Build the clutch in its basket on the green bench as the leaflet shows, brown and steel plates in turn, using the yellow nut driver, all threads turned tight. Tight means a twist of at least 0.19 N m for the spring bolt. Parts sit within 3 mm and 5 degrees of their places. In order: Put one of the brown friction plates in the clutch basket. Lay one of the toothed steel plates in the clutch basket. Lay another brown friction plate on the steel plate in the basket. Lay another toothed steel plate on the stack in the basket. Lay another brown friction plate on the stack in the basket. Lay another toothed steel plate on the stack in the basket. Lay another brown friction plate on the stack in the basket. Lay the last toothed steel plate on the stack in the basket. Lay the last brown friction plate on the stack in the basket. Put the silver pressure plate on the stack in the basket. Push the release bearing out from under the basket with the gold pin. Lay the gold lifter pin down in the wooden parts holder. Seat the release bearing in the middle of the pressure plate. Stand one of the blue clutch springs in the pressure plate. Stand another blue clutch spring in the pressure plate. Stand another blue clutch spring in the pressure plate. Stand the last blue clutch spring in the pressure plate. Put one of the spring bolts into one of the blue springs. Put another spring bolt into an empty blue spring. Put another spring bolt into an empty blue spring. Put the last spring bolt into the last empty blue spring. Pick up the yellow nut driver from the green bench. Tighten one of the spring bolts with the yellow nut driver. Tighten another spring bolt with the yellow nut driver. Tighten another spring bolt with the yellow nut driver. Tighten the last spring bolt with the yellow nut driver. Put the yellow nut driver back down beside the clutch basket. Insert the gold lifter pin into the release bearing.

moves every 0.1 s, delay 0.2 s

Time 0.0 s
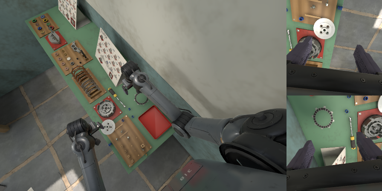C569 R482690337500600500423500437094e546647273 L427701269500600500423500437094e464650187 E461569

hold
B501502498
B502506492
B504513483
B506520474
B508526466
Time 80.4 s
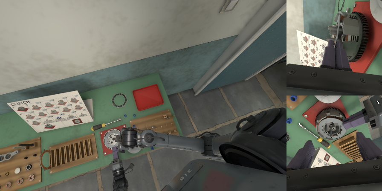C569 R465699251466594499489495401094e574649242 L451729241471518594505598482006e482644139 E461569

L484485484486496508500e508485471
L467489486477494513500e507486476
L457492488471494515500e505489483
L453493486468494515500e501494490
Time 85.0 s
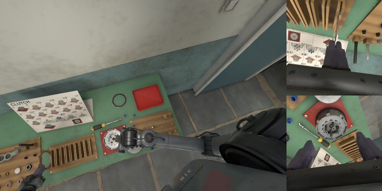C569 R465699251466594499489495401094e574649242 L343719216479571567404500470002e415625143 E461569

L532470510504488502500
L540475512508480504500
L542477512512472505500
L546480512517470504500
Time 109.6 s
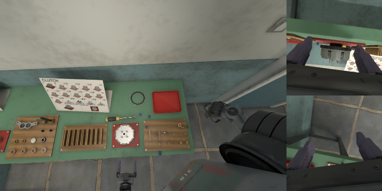C569 R614717304528596509542496410093e624619228 L473744228498551586400496500093e483637138 E461569

R490500501500497506500 L497503488495500498500
R479499501500492512500 L493506474489499495500
R465498500499487519500 L487509456483498492500
R455497501499484525500 L485511445478497491500
R449495502498483528500 L483512439477497492500e495483475
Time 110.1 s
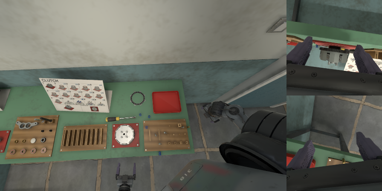C569 R608716304515598510550502413093e622621227 L471746221500561579400501499093e482634131 E461569

R447494501497482528500 L483512438478497494500
R444495502496481528500 L482511440481497497500
R441495502496481527500 L481510440483496500500
R437496503495480526500e504508548 L480510440485496502500
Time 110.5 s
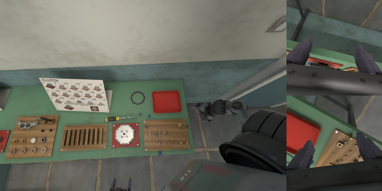C569 R586714304473596506566523429093e622624235 L464751194505583555401511492093e479627121 E461569

R436497502493480525500e506504561 L481509440487495504500
R437498504492481522500e498505567 L479509441489494507500
R437500504492483518500e488506570 L479509441491494509500
R438502505491485514500e479504571 L477508441493492511500
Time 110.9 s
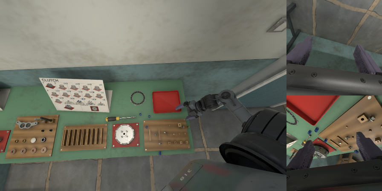C569 R558713305440579484572544446093e622627258 L456755168498593536401504484093e479622116 E461569

R440505506491487511500e467505568 L477507443496491513500
R442508509490491506500e456508559 L478507444499490516500
R442510510490494501500e447509551 L478506446501489517500
R444513512490498497500e441508541 L483504459502491514500
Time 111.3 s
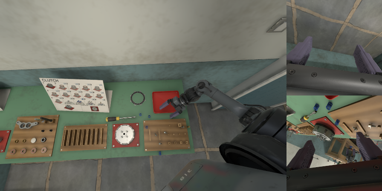C569 R531715307432562461573552455093e608630287 L446759142477594527405485472093e482621116 E461569

R447514513491502495500e438506531 L489502474502494510500
R459511510493503494500e449503520 L494501488501496505500
R474508506495502495500e465501512
R489505503e483501505
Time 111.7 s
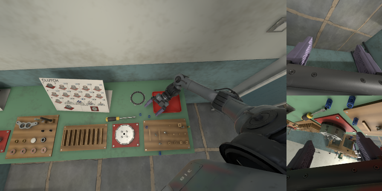C569 R507720312435558451575542449093e583633301 L439760126458587525413469461093e484624120 E461569

R497501501500501499500e497501501 L502501500500500500500
hold
hold
R492497509505504503500 L500498513498506499500
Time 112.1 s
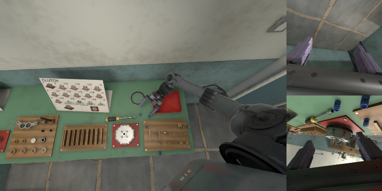C569 R502721313436559450576537446093e579633302 L439760125457587525414469460093e484625120 E461569

R484492520511510507500 L502495526495513497500
R476486532516517508500 L503492541493520495500
R469481543520524508500 L505489553492525493500
R464477550520529504500 L504488561496526492500
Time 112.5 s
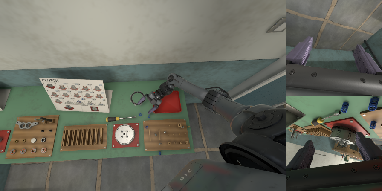C569 R498719319428559464567548444093e586635296 L440759133463589526408470473093e482621116 E461569

R463475554517532499500e497516462 L503489562500525492500
R464474555512532494500e480516472 L502489563504523493500
R467476552508530489500 L501489564509522493500
R475481540504523489500 L501489565514520494500
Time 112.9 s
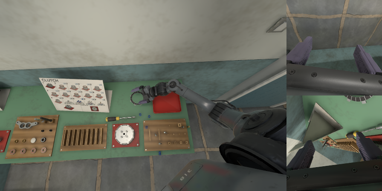C569 R482710341422561513540566436093e585642282 L442754160484593532403480511093e470620114 E461569

R483487525501515491500 L500489566518518495500
R493494512500508494500 L501490565522517497500
L499489565525516499500
R500500500 L498488562528514502500
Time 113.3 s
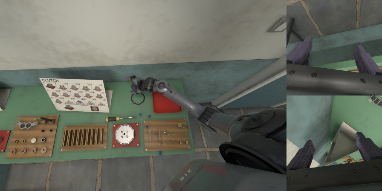C569 R473702356439570536530563429093e575643282 L442749188504584554409481536093e459625121 E461569

L497489557528511503500
L498492543522508503500
L497494527515505503500
L499497511508502501500
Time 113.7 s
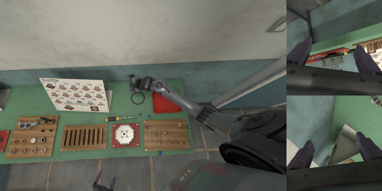C569 R473702356440571537530563429093e575643282 L441744214515557581417462542093e452634135 E461569

L500499503
hold
hold
hold
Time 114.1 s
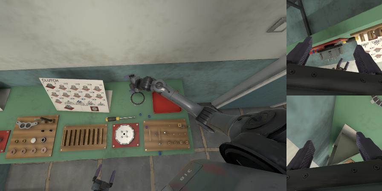C569 R473702356440571537530563429093e575643282 L441743219516549586419457540093e450636139 E461569

R500502500
R500505500e499505498 Le502502495
R499508500e500510498 Le503505490
R500511499e501513499 L500499499e502506487
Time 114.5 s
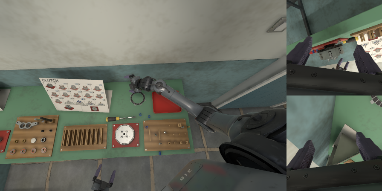C569 R473703356440570537530563429093e575644282 L441743219516549585419457540093e451636138 E461569

R500513500e501514500 Le502506486
R500516500e501516500 Le502507485
R500518500e500518500 Le502508484
R500519500e500520499 Le501509484
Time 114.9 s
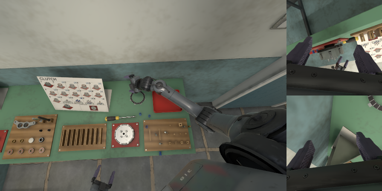C569 R471709351440570538529563428093e572649276 L438742214517549585419457541093e448638127 E461569

R500520500e500521499 Le501509484
R500520500e501521500 Le501509485
R500520500e501520500 Le501509486
R500519500e501519500 Le501509488
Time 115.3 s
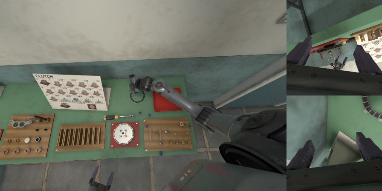C568 R469709352440571538529563428093e570650276 L435734215518550585420457542093e445633121 E461569

R500517500e500518500 L500500500e500508489
R500515500e500516500 Le500507491
R500513500e500513500 Le500506493
R500511500e500510500 L500501500e500505495
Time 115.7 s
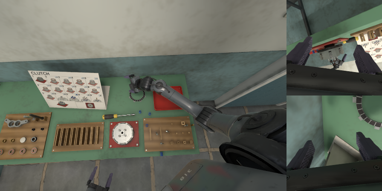C569 R468708351440570537530563428093e570649276 L436725214517549585419457541093e447628115 E461569

R500507500e500507500 Le500504497
R500503500e500504500
hold
R500501500
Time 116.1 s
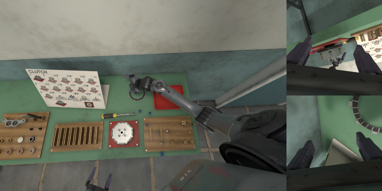C568 R472706355440570538529563428093e574647280 L440720218517549585420457541093e451625117 E461569

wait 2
R501500500501499500460
R508498496504494501460
R517495491508487502460
R529493486513479502500
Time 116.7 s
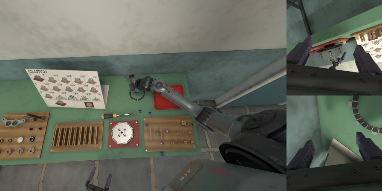C568 R473706355439570538530564430093e576647280 L439720218517549585420457541093e451625117 E461569

R537491481516473503500
R541490477518470503460
R542490476518470504460
R544491474519470505472
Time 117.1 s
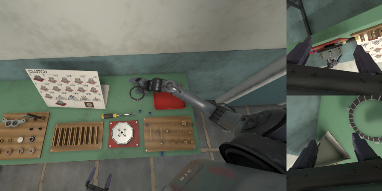C568 R486702348426561528547577458062e598640282 L440720218517549585420457541093e451625117 E461569

R547491473520471506500
R550492471521472507500e540469502
R552492469522474509500
R554493467523476510500
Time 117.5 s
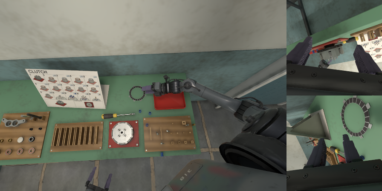C568 R506698336414549509550586505027e618627284 L440720218517549585420457541093e451625117 E461569

R556495466523479511500
R556496466523483513500
R555498465524487514500
R555500464524491514500
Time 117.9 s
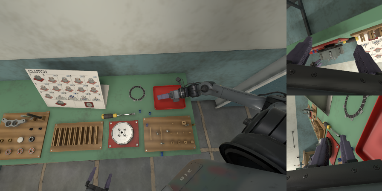C568 R530695321407536493528582549027e631612283 L440720218517549585420457541093e451625117 E461569

R555501464524496514500
R554503465524501513500
R553506464524506512500
R551509463524512511500
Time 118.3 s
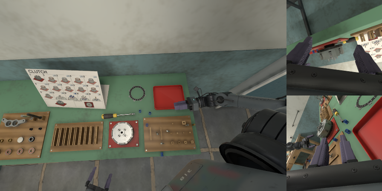C568 R554695306402520493507562578027e638606275 L440720218517549585420457541093e451625117 E461569

R550511463524517509500
R549514464523522505500
R546516467522526502500
R543518468519529498500
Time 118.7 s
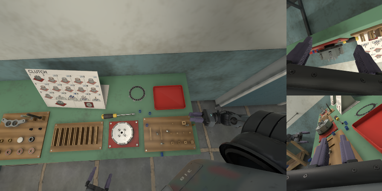C568 R576699290401504517517533593027e638611252 L440720218517549585420457541093e451625117 E461569

R538519470515530495500 L499500500
R529520477511527493500
R517521487508522494500
R504519498504513497500
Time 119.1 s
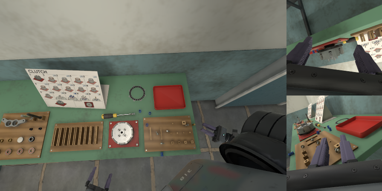C568 R594706277417499555555507583027e625621226 L440720218517549585420457541093e451625117 E461569

R495515505
R496508506
hold
R500501499
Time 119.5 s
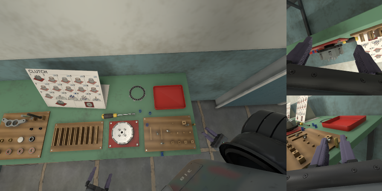C568 R595713276426499567567500574027e618627224 L439720218517549585420457541093e451625117 E461569

hold
R499501501
R496502503
R492503506
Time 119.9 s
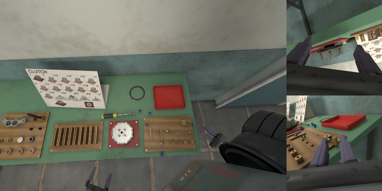C568 R595713276426499567567500574027e617627224 L439720218517549585420457541093e451625117 E461569

R487504511
R484505514
R483505513
R485504512
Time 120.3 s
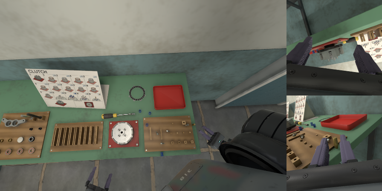C568 R591715280426499567567500574027e616629226 L439720218517549585420457541093e451625117 E461569

R488503510500500499500
R490501509
R494500506
R496500504
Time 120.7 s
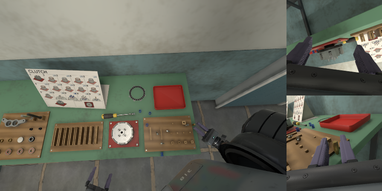C568 R585717285426500567567500574027e616630227 L439720218517549585420457541093e451625117 E461569

hold
hold
hold
R500500500500500500473
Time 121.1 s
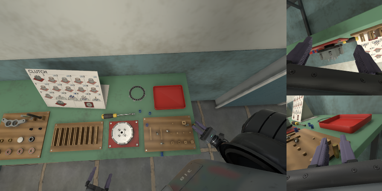C568 R583717286426500567567500574027e616630228 L439720218517549585420457541093e451625117 E461569

hold
R500500500
hold
hold
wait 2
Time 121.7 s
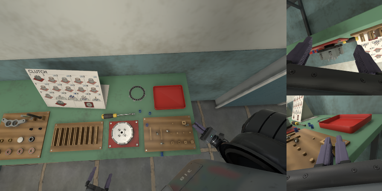C568 R583717286426500567567500574011e616630228 L439720218517549585420457541093e451625117 E461569

hold
R500493500
R499485500
R498477501499500500500
R494472504499501501500
R483471510497503503500
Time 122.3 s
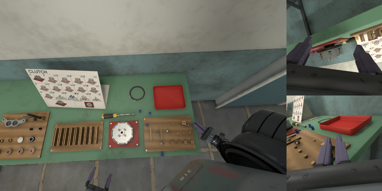C568 R583712286426500567567500574011e621624225 L440720218517549585420457541093e451625117 E461569

R471472516495505505500
R460474522493507506500
R453476526491508506500
R449478526488507506500
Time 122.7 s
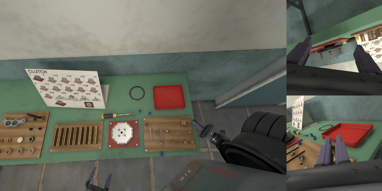C568 R573700292430501571571508570011e626617220 L439720218517549585420457541093e451625117 E461569

R447480525485506506500
R446483523483505504500
R445486521481504503500
R445490517479503501500
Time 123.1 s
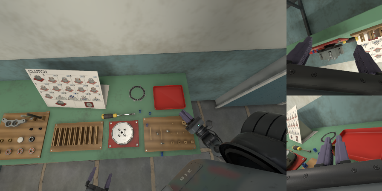C568 R551690303437510577577527558011e625617220 L440720218517549585420457541093e451625117 E461569

R446493515478502499500
R449497511478501497500
R454501507478501495500e478524509
R457504504478501492500e473527510
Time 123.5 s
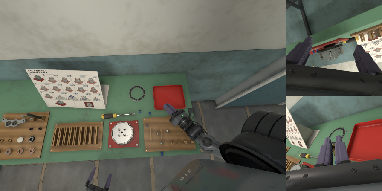C568 R527686311441533573579544544011e620625223 L439720218517549585420457541093e451625117 E461569

R460507501478500491500e468530514
R463509498478500489500e463531516
R465511496478501487500e455530518
R466514493477501485500e448529522
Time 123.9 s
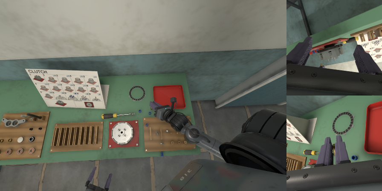C568 R508689312447562558584546528011e606637228 L439720218517549585420457541093e451625117 E461569

R467518490477501483500
R468521485476501480500
R471524482476501478500
R477525482479501478500
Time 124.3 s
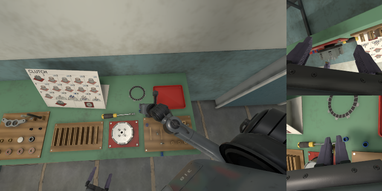C568 R493695309465588533594532513011e583649243 L439720218517549585420457541093e451625117 E461569

R482526483482501481500
R488526484487501486500
R491526486492501491500
R495526490496501495500
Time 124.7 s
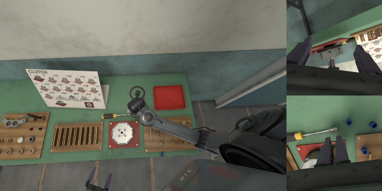C568 R483706301494600505600506505011e564651257 L439720218517549585420457541093e451625117 E461569

R497524493
R499518496
R500512497
R500505499
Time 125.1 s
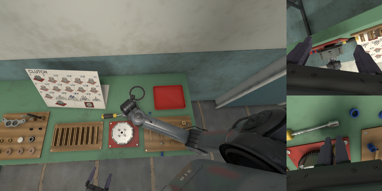C568 R481717297500600500600500504011e559651256 L439720218517549585420457541093e451625117 E461569

hold
R500500500
hold
hold
R500501500
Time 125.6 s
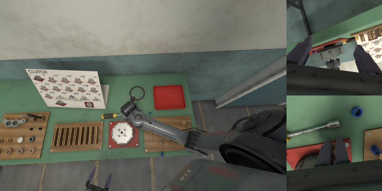C568 R481719297500600500600500504011e558651255 L439720218517549585420457541093e451625117 E461569

R500502500
R500504499
R499505499
R499505499
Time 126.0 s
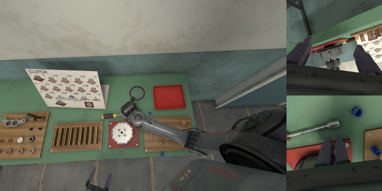C568 R481720297500600500600500504011e558651255 L439720218517549585420457541093e451625117 E461569

R500504499500499500500
R500504499
R500504499
R499504499
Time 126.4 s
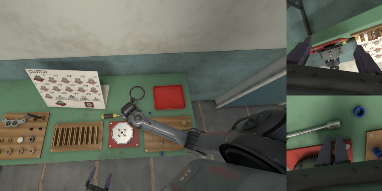C568 R481722296500600500600500505011e558651254 L440720218517549585420457541093e451625117 E461569

R500504499
R500503500
R500503500
R500502500
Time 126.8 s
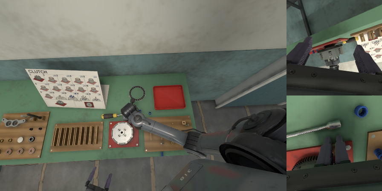C568 R480724296500600500600500505011e557651254 L439720218517549585420457541093e451625117 E461569

R500502500
hold
R500501500
hold
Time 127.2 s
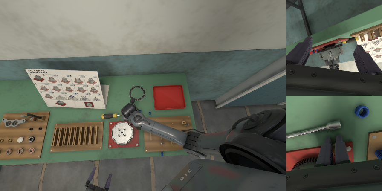C568 R480725296500600500600500505011e557651254 L440720218517549585420457541093e451625117 E461569

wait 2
Re504501503
Re507501506
hold
Re505500507
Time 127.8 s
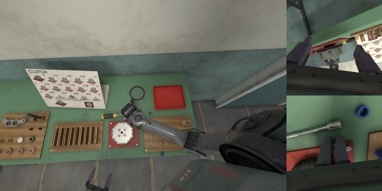C568 R480725296500600500600500505011e558651255 L439720218517549585420457541093e451625117 E461569

hold
R501501501e504500509
Re503500511
Re502499511
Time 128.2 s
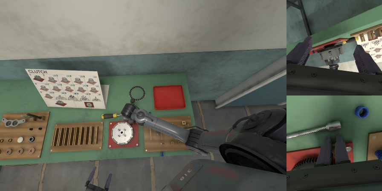C568 R480725296500600500600500505011e560651258 L439720218517549585420457541093e451625117 E461569

R499501500
R497501499
R495501498e497500506
R492501497
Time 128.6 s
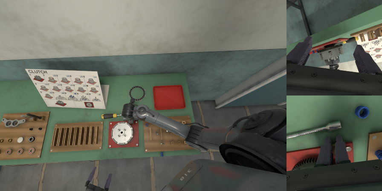C568 R480725296500600500600500505011e560651260 L440720218517549585420457541093e451625117 E461569

R493501498
R495501498
R495501498
R494501498
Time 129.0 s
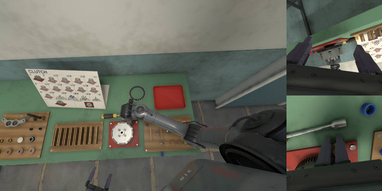C568 R477725295500600500600500505011e558651262 L440720218517549585420457541093e451625117 E461569

R494501498
R495501498
R495501498
R495501499
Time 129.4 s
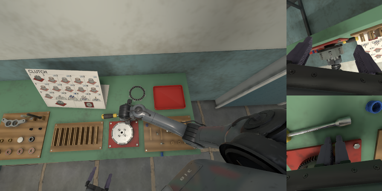C568 R475725294500600500600500505011e557651263 L439720218517549585420457541093e451625117 E461569

R495501499
R495501499500499500500
R495500500500497500500
R494500500500496500500
